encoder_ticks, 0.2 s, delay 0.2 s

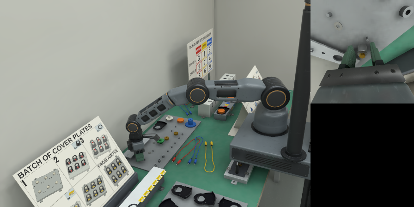R joints -25 78 45 0 57 -20, 618 261 32, 1 0 -100, -71 70 -1, 39. Torso joints 580. Base. Camera -132 1154 878, 51 -74 -44, -85 -52 -11
1762,2938,2555,2044,2696,1819,39,580,0,0,2048

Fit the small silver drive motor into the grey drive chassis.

1761,2939,2555,2044,2696,1819,12,580,0,0,2048
